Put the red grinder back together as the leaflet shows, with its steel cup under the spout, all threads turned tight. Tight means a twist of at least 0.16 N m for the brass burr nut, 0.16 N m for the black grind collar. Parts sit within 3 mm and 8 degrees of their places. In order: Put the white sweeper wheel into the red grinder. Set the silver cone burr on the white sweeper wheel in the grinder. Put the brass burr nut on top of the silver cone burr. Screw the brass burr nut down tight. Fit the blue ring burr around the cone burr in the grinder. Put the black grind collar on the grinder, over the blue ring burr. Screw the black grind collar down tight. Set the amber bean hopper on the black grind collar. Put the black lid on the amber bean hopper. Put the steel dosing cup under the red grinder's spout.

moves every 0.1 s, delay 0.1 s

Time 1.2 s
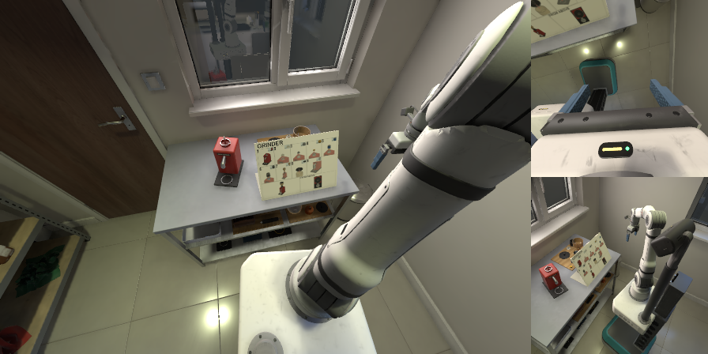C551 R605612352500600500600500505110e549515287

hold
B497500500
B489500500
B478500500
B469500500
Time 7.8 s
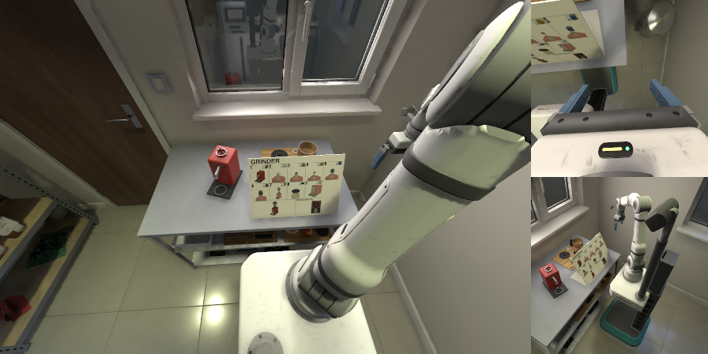C551 R605612352500600500600500505110e549515287

B510500500
B519500500
B522500497
B517499494
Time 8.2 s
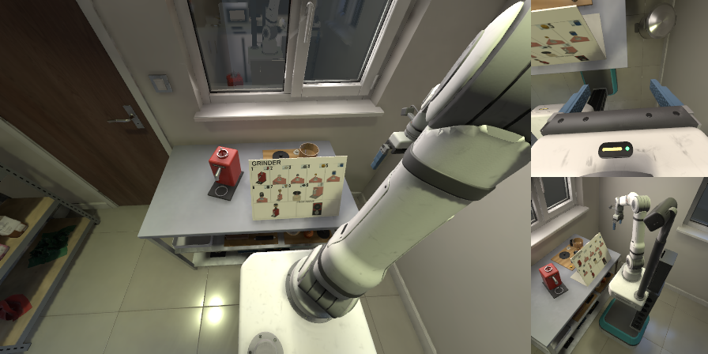C551 R605612352500600501600500505110e549515288

B508499494
hold
hold
hold
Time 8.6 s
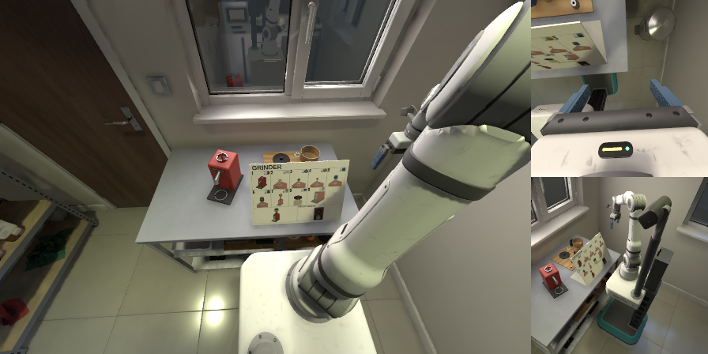C551 R605612352500600500600500505110e549515287

hold
hold
hold
hold
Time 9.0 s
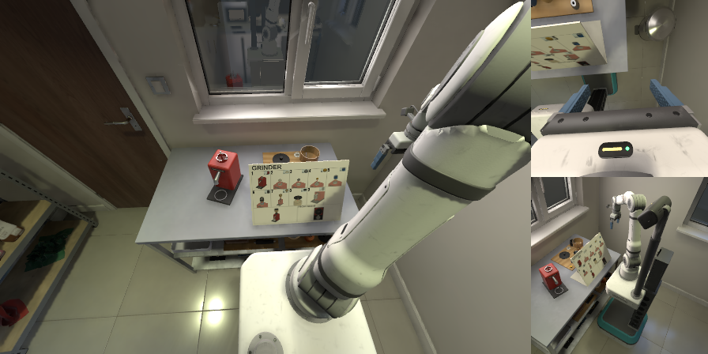C551 R605612352500600500600500505110e549515287

hold
R494502510 B500500500
R487505521
R481508534
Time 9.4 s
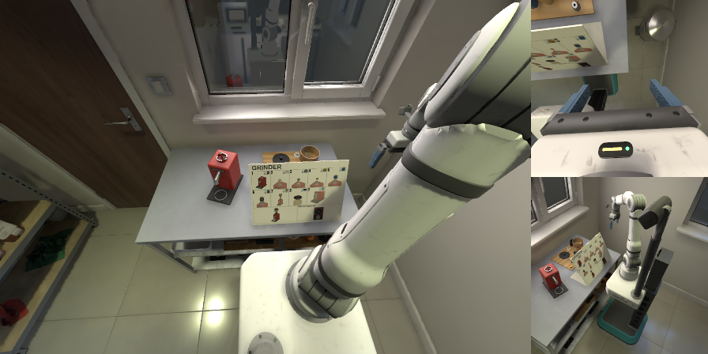C551 R603613355500600500600500505110e549515288

R477511541500500500460
R474513544500500500460
R473514545500500500460
R474514546501500500460
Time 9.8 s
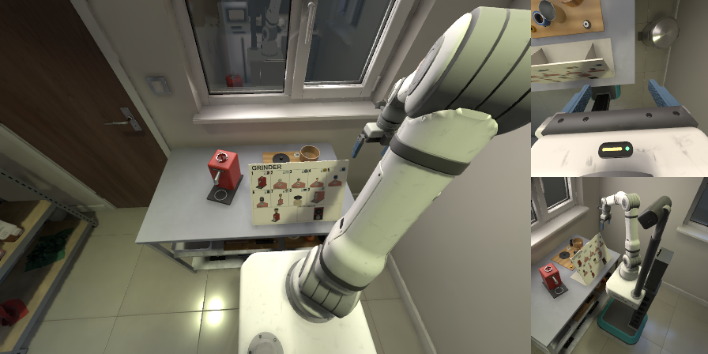C551 R593618373500600500600500505099e550518298

R474515545501500500460
R474516545500500501460
R474517545500500501460
R475519544501500500464
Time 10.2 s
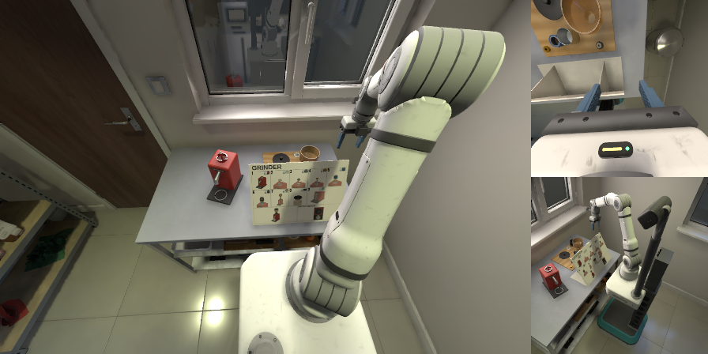C551 R582625392500600499600500505068e550524313

R475520543
R475520543
R476522543
R476524542
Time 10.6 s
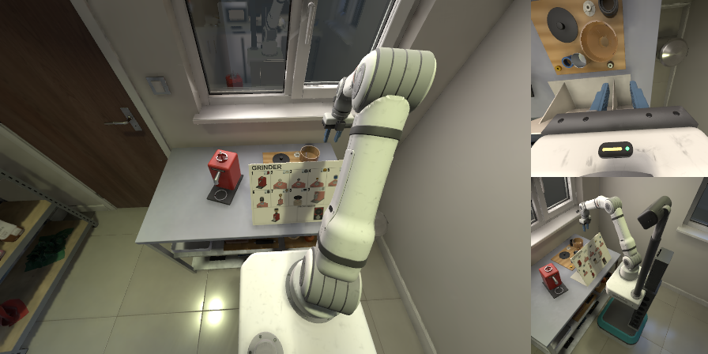C552 R571634411500600500600500505034e549533328

R476526541
R477528540
R478530539
R479533537
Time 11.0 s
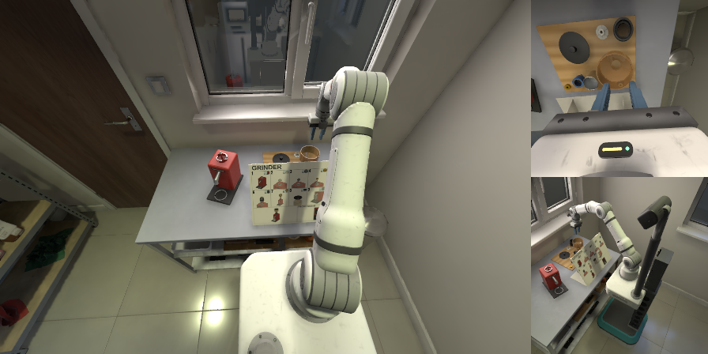C552 R560646429500600500600500505034e546546343

R480536535
R482539533
R484542529
R487546523
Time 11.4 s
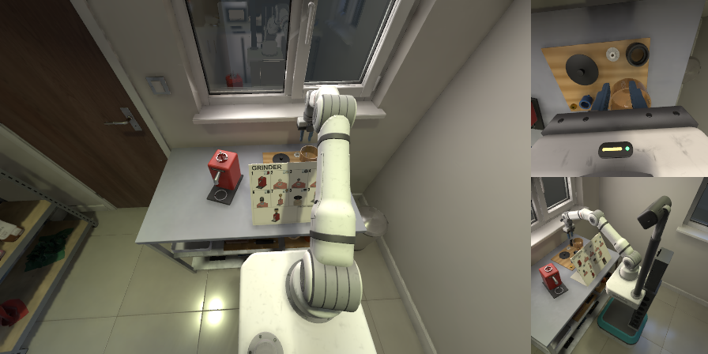C552 R552662444500600500600500505034e542565357

R490548518
R495545511
R498539505
R499528502
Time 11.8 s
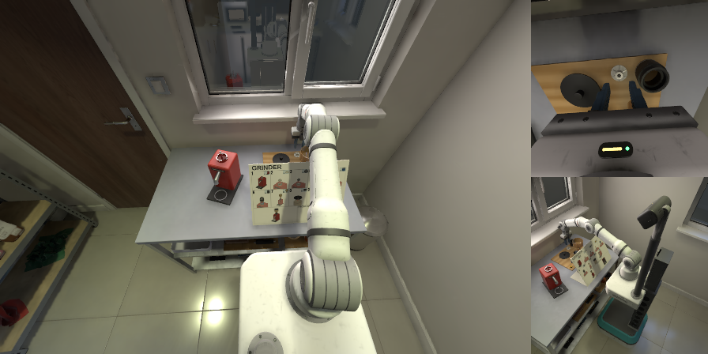C552 R548682450500600500600500505034e540585364

R500518501
R500510500
R501504499
R500501499
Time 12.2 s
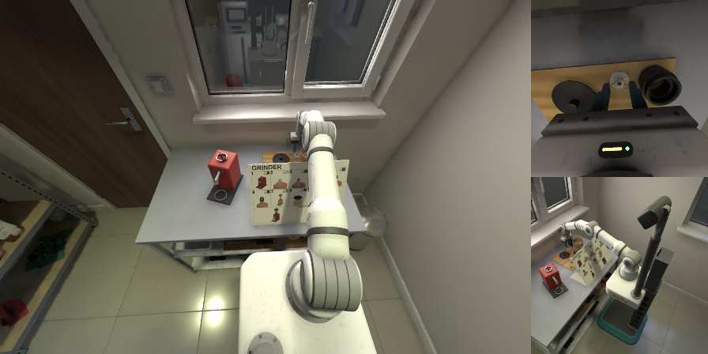C552 R548689451500600500600500505034e540591366

hold
R500500500
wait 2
R500504500
R500507500
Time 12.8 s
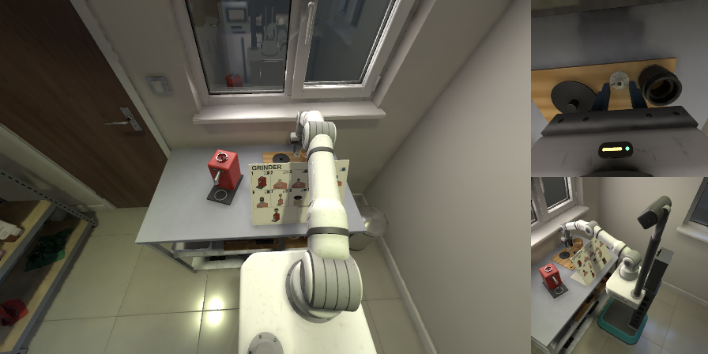C552 R548690451500600500600500505034e540591366

R500507500
R500504500
R500503499
R500503500500500500479
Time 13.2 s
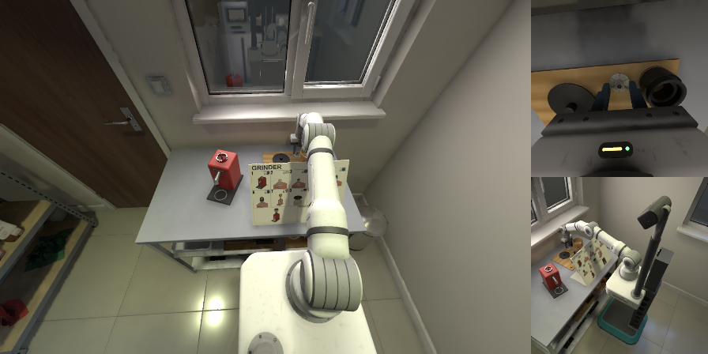C552 R548692451500600500600500505034e540594367

R500502500
R500501500
hold
hold
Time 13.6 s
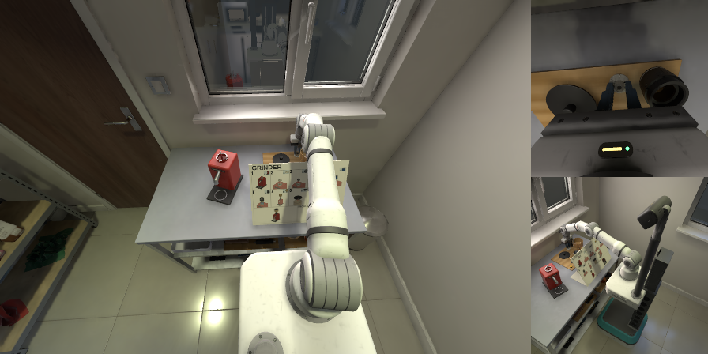C552 R548693451500600500600500505017e540594367

hold
R500500499500500500494
hold
R500500500
hold
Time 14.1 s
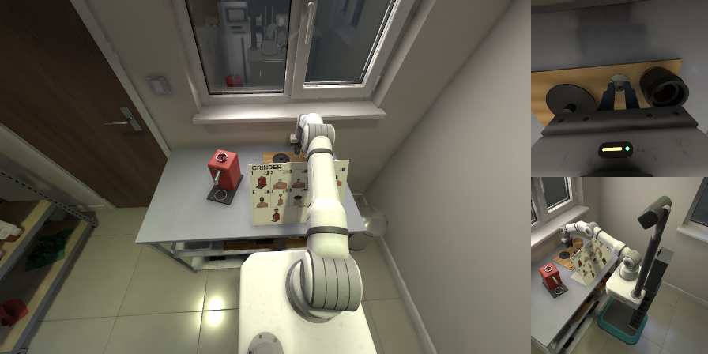C551 R548693451500600500600500505017e540594367

hold
R500488499
R498474499
R493459496
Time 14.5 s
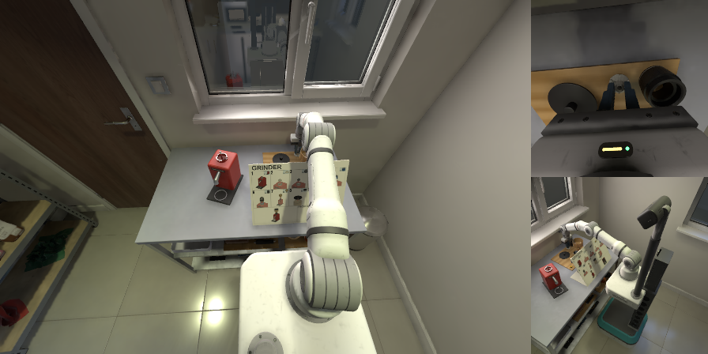C552 R548690451500600500600500505017e540593366

R486452492
R479450488
R473453485
R468457483
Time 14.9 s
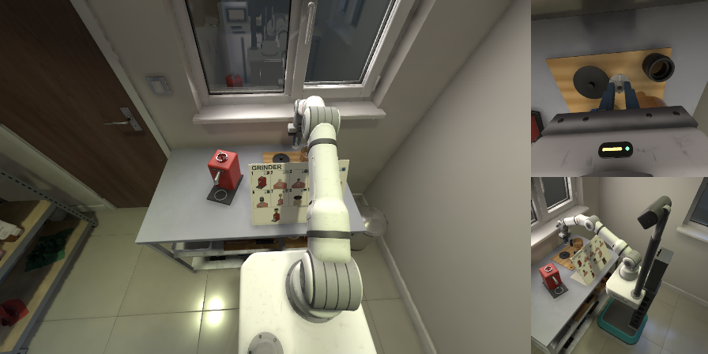C552 R541670447500600501600500505017e537576362

R464461481
R462465479
R460467478
R458470478
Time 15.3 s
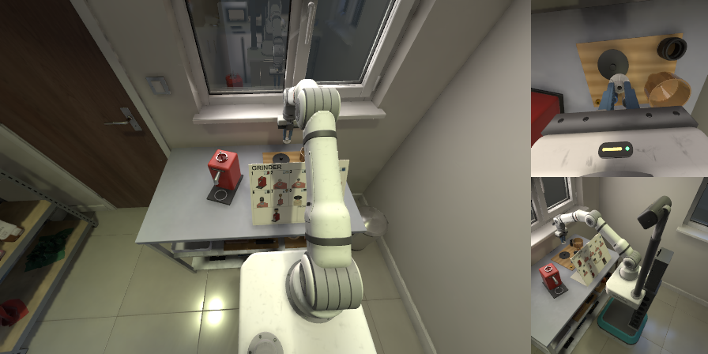C552 R525654439500600501600500505017e529560354

R457472477
R456475477
R455476477
R455478476
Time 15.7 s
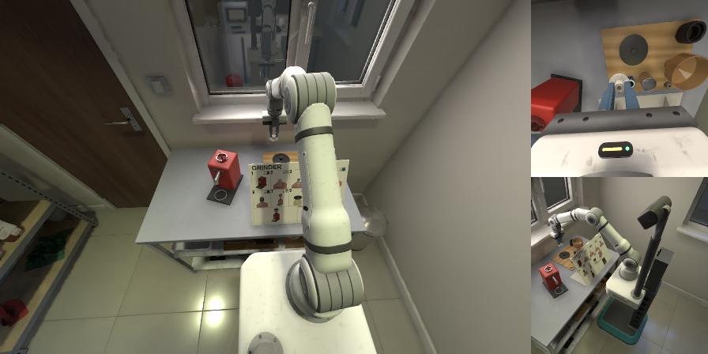C551 R506642430500600501600500505017e520548345

R454479475
R453481475
R453482476
R453484476
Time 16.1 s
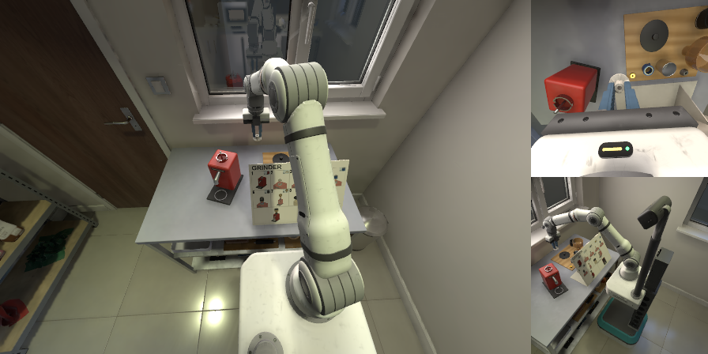C551 R485633419500600501600500505017e512541336

R453486475
R452488475
R451490475
R452494475
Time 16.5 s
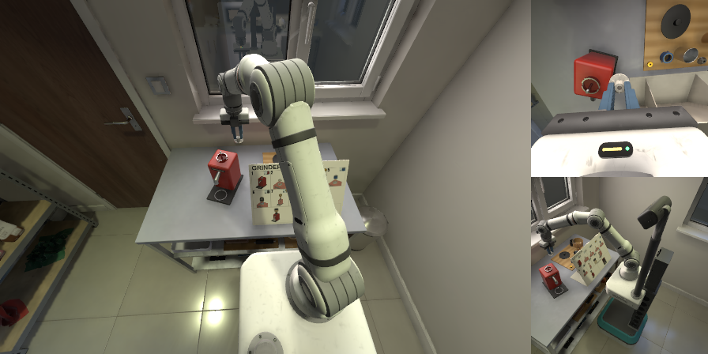C551 R464627408500600500600500505017e504537329

R456499477
R468507483
R481515490
R492518496
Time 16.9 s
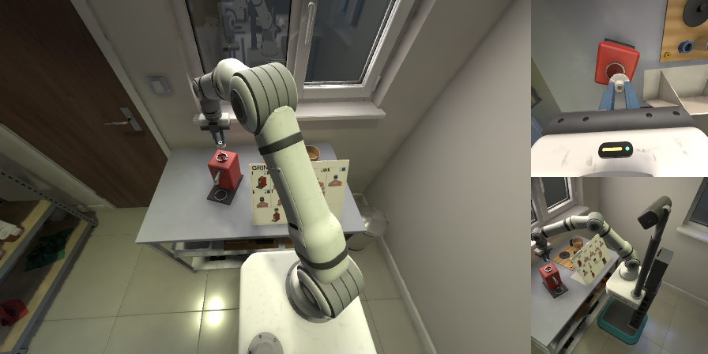C551 R448628400500600500600500505017e496538325

R498515499
R500509500
R500505500
hold
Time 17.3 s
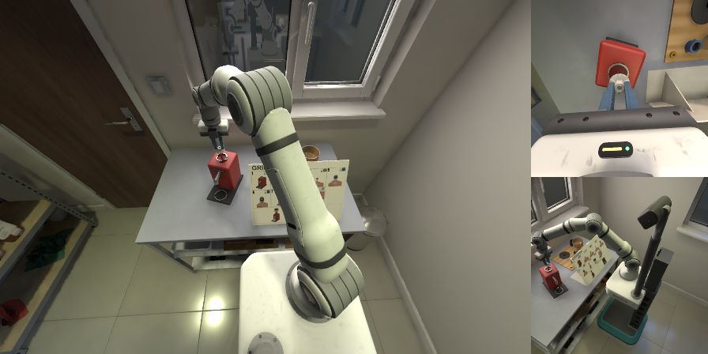C552 R446634399500600500600500505017e494540326

hold
hold
R501500500
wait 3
R499500501
R498501502
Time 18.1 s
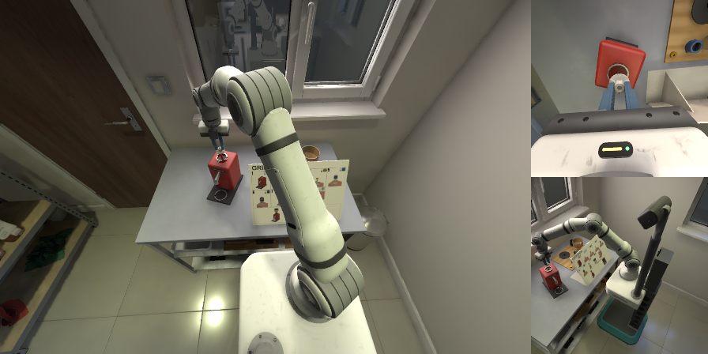C551 R446634399500600500600500505017e494540327

R498503503
R499504502
R500505500
R500505499
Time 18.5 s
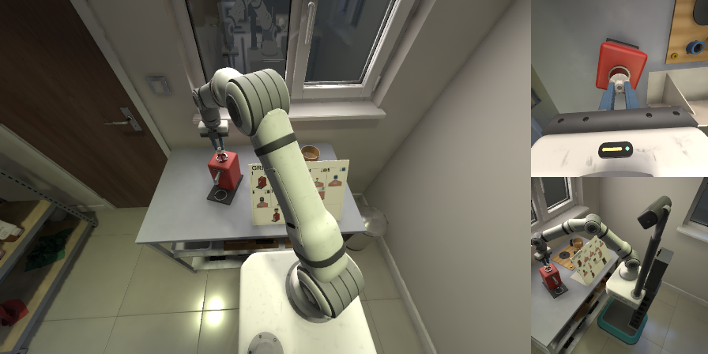C552 R446636400500600500600500505017e493541327

R500505500
R500506500
R500506500
R500505500
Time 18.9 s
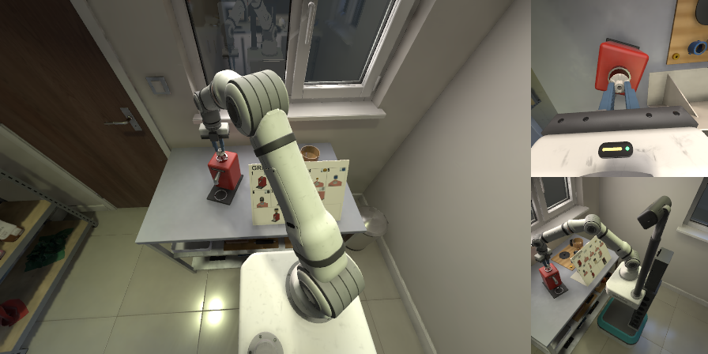C552 R446638400500600500600500505017e493542328

R500505500
R500506500
R500506500
R500505500
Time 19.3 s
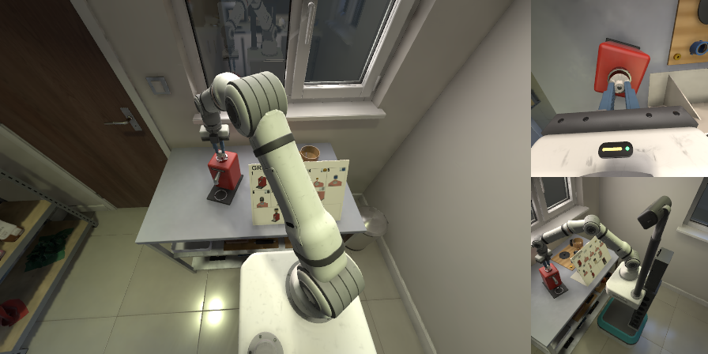C551 R446641400500600500600500505017e492542329

R500505500
R500506500
R500506500
R500505500
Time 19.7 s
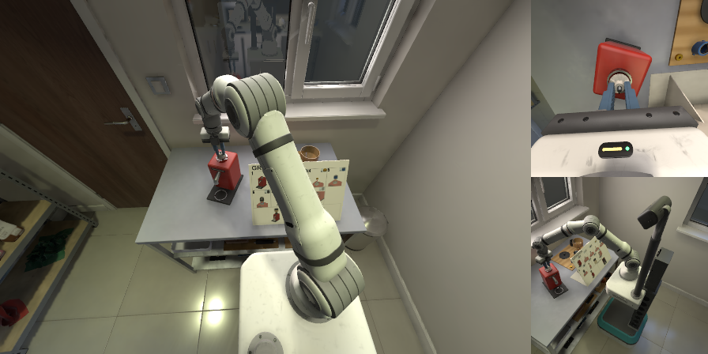C551 R446644400500600500600500505017e492543329

R500505500
R500506500
R500506500
R500505500
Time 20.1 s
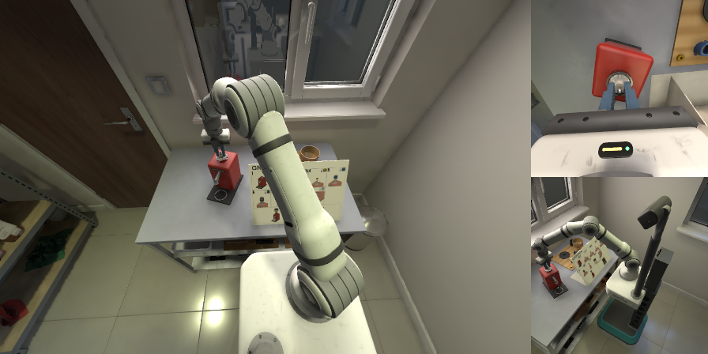C551 R446646400500600500600500505017e491544330

R500505500
R500505500
R500504500
hold
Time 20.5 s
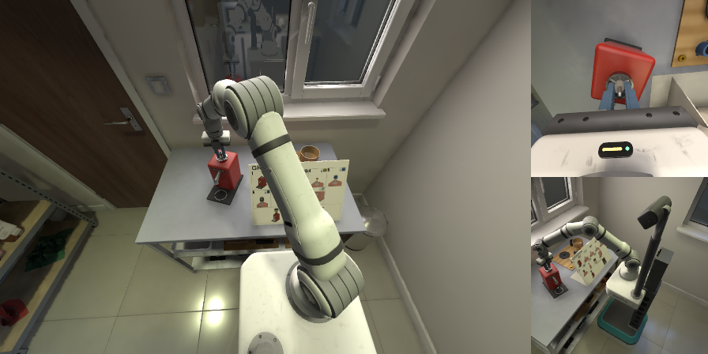C552 R446648400500600500600500505017e491545331

hold
R500501500500500500510
R500501500500500500503
hold
hold
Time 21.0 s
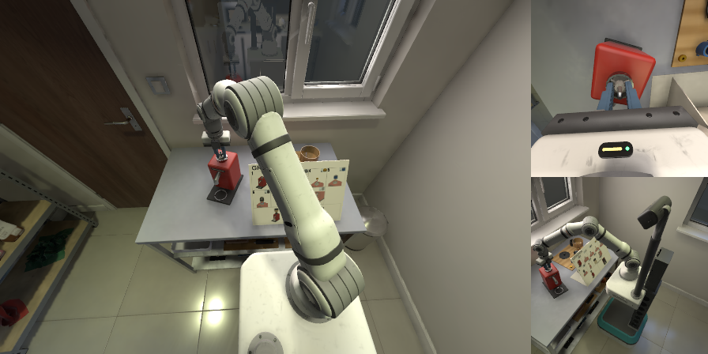C551 R446648400500600500600500505021e491545331

hold
hold
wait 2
R500488500
R501477500
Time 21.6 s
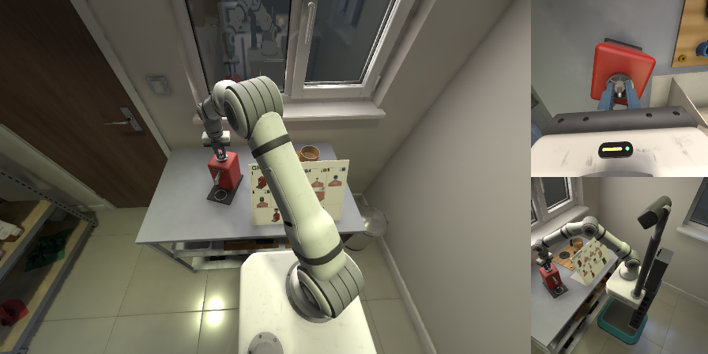C552 R446648400500600500600500505020e491545331

R502472499
R505475499
R518481500500502500500
R534488501500505500530
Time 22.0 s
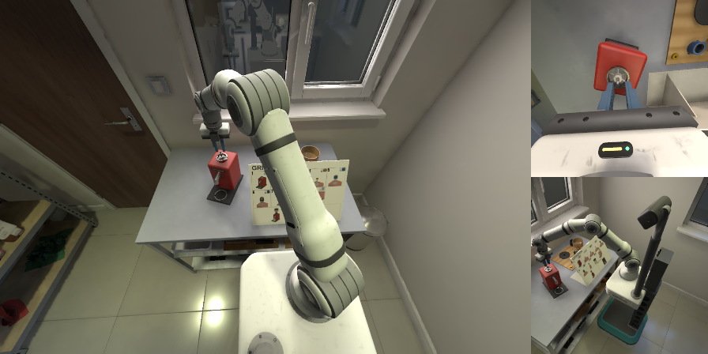C552 R448637400500600501600500505020e493541328

R546494502500515500500
R551500502500526500500
R553504501500535499500
R554506501500540499500
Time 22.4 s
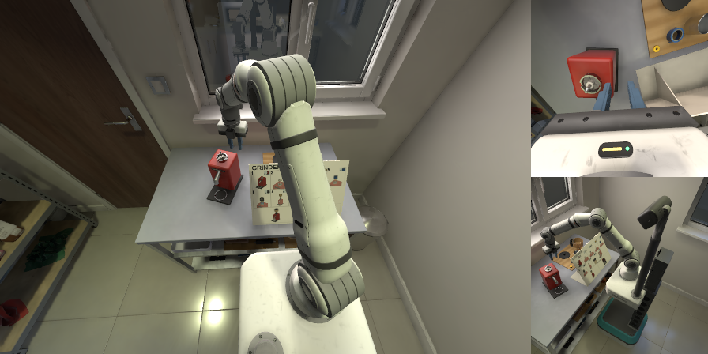C552 R468636401500600501597500476034e503535325

R554508501500543500500
R553510502500544500500
R552511502500544500500
R551513501499543499500
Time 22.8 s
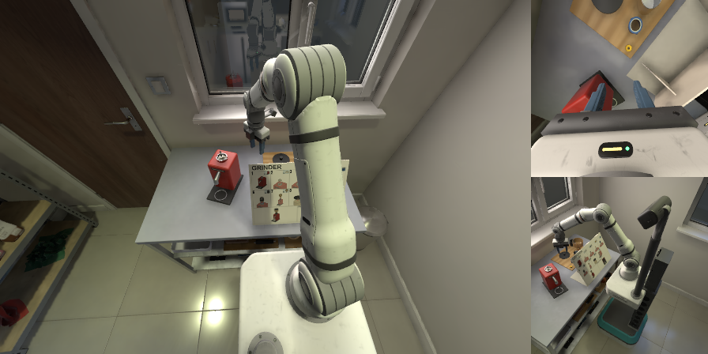C551 R491639401500600500563500422050e513531325

R551514501500543499500
R551515502500543499500
R551516501500544500500
R551518502500544500500
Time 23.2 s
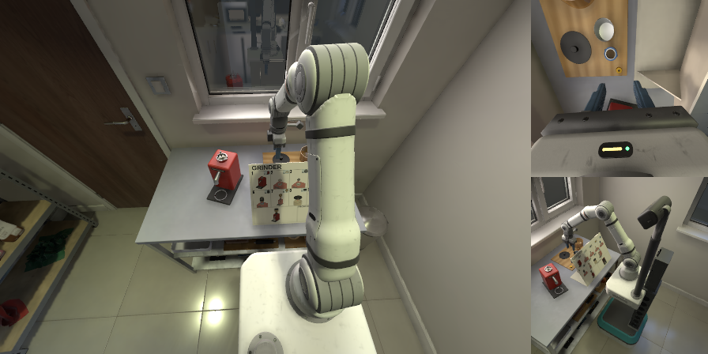C551 R513646402500600500503500400050e522531327

R550520501500543499500
R549522502500543499500
R547524502500544499500
R546526501500543499500
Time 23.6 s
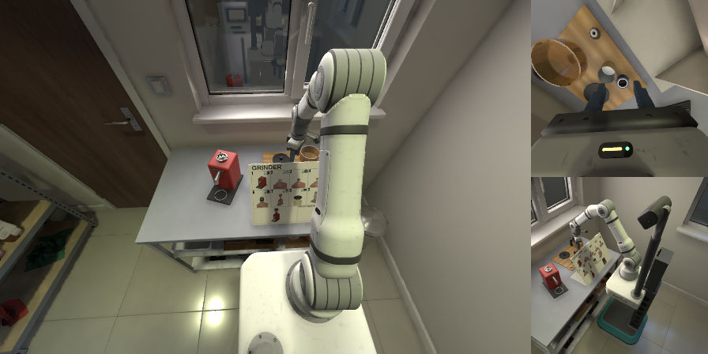C551 R535655403500600499441499419050e532534331

R544529501500541499500
R541533501501538500500
R536538502501528500500
R530542502500518499500
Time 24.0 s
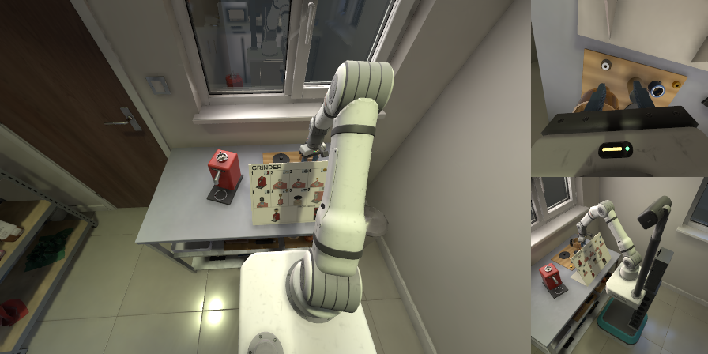C551 R554669403499600500406499466050e542540338

R519541501500509499500
R510537500
R503526500
R500517500
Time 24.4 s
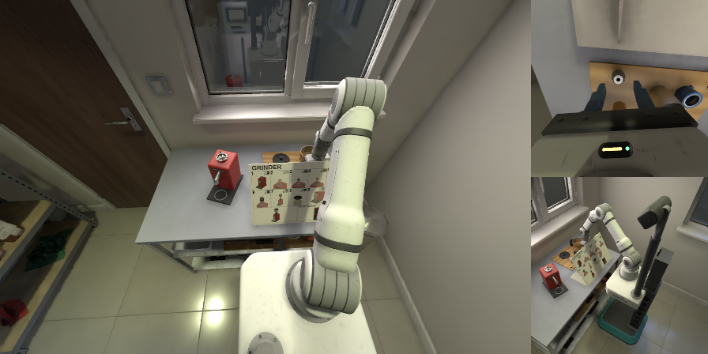C552 R561686403500600500403500478050e549551347

R500509500
R500505500
hold
hold
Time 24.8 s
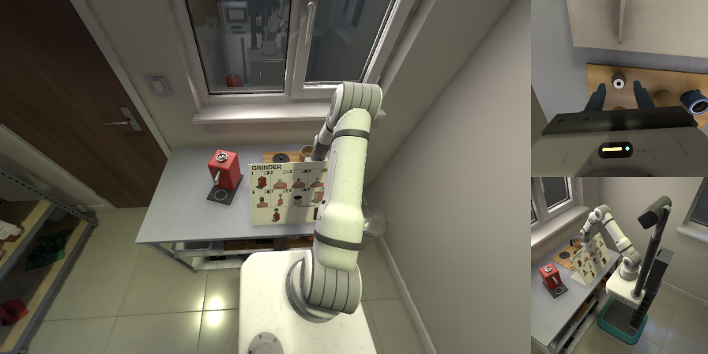C552 R561690403500600500403500477050e549555349

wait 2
R501504499
R502508499
R502513499
R500515499
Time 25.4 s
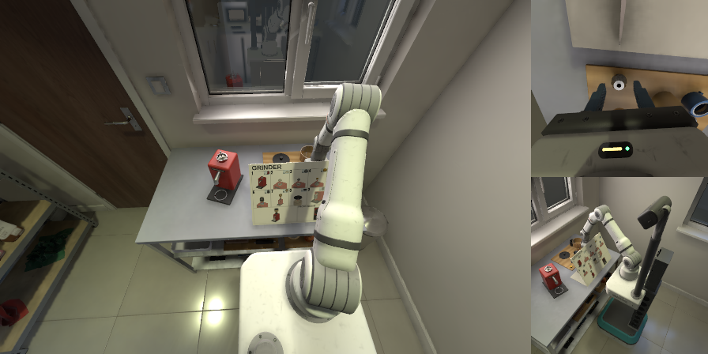C551 R562691403500600500403500477050e550556350

R500511500
R500505500500500500476
R500502500
R500502500
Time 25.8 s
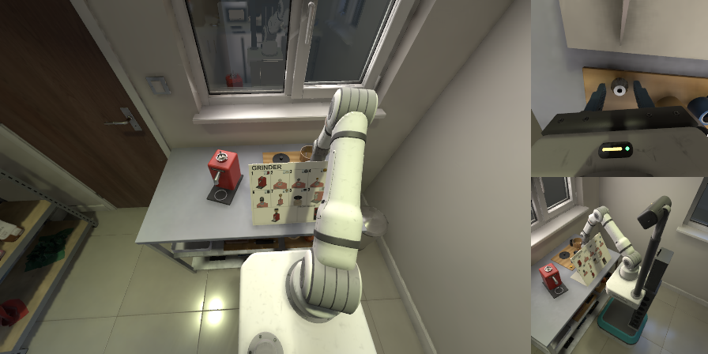C552 R562696403500600500403500477047e550559352

R500501500
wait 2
R500500499500500500493
hold
R500500500500500500504
hold
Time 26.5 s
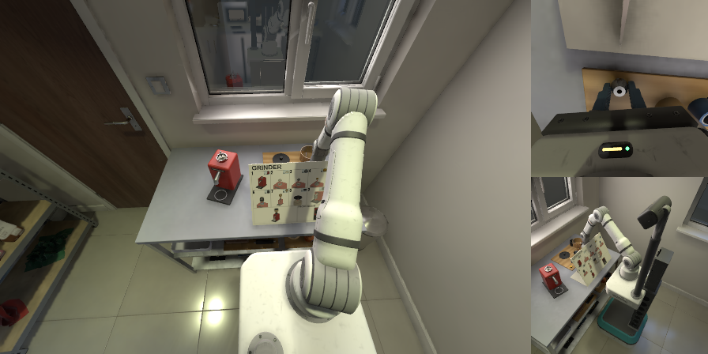C551 R562696403500600500403500477031e550559352

hold
R500489500
R498476500
R493462499500499500500
R487454499500498500500
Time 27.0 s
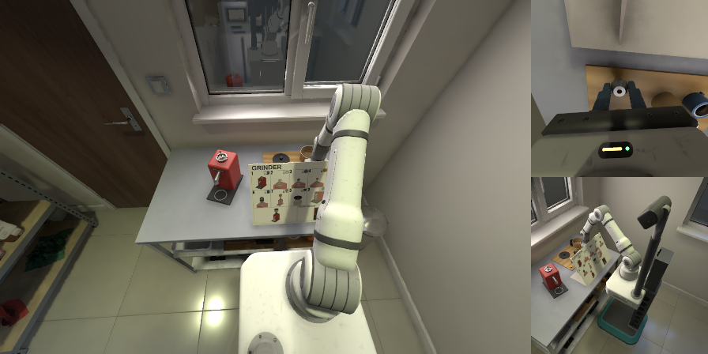C552 R561690403500600500403500477031e549556350

R479453499500496500500
R473456498500494500500
R467459498500493500500
R463462499499492500500
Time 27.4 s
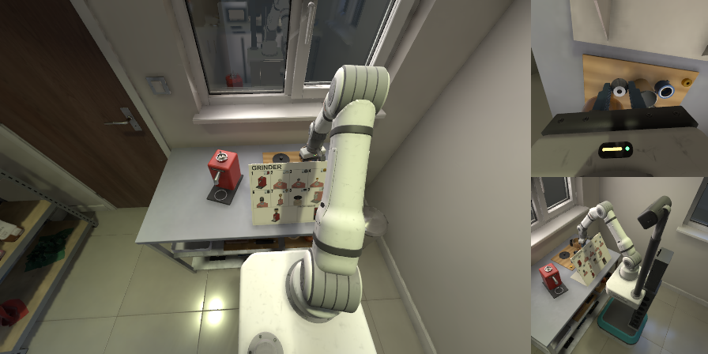C552 R551670402500600500405500470031e543543341

R460466499499492500500
R458468499500492501500
R457471498500492501500
R456473498500492500500
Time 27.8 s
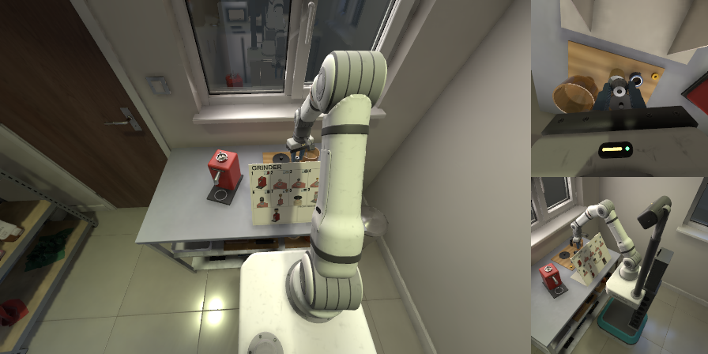C552 R533655402500600500409500459031e534535333

R454475498500492500500
R453476498500492501500
R452477498500492501500
R452479499500492500500
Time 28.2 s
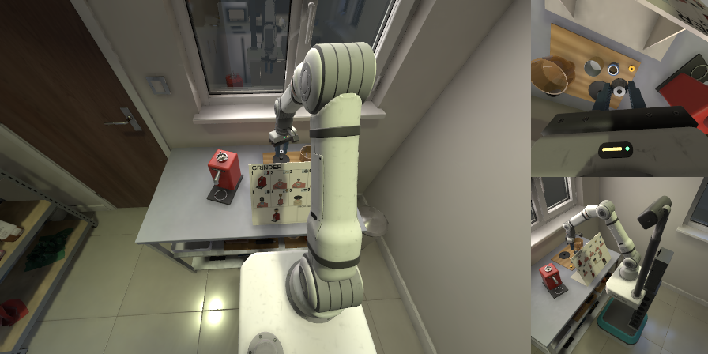C551 R513644402500600500415500448031e525531327

R451481499499491500500
R450482499499491500500
R450484499500492501500
R450485498500492501500
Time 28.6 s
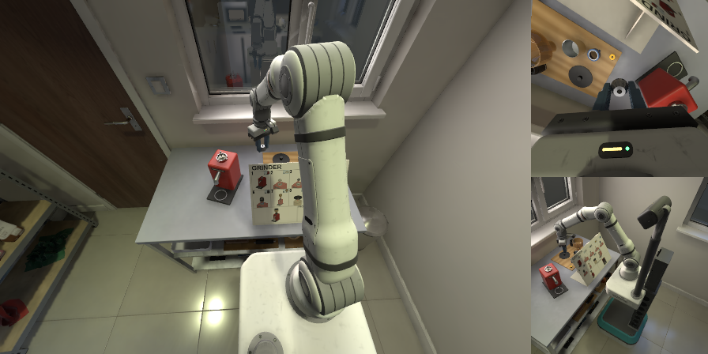C552 R491636401501600499422500437031e516530324

R450486498500492500500
R449487499500492500500
R448490499500493501500
R449492498500495501500
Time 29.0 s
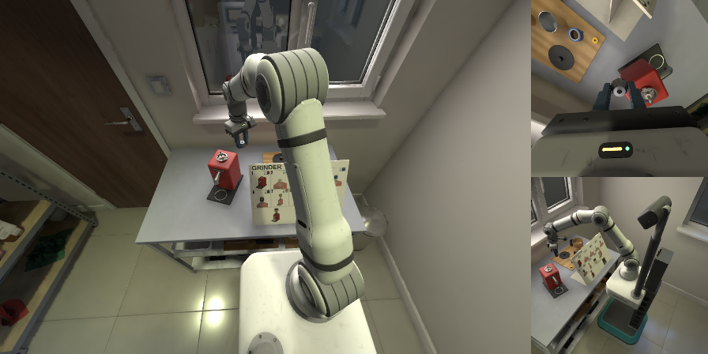C551 R469630401501600499430500428031e507532324

R451496498500497500500
R454501499500498500500
R468509499
R483514499
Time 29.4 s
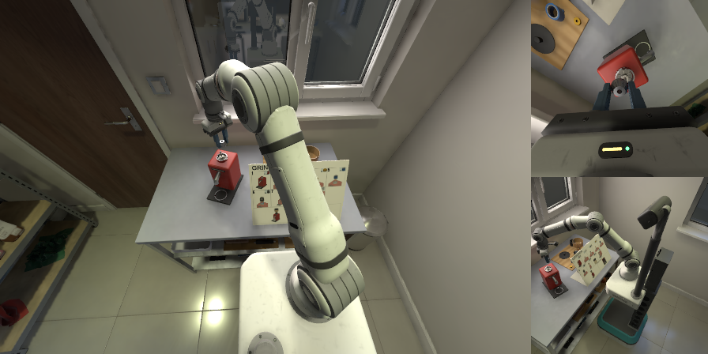C552 R449630400501600499434500425031e496538326

R494515500
R498514500
R500509500
R501504499
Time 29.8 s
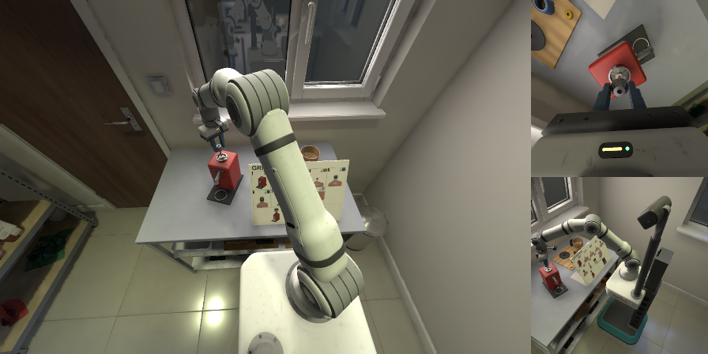C552 R446636400500600499433500425031e493541328

hold
R500500500
hold
R500500500
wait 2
R500500500
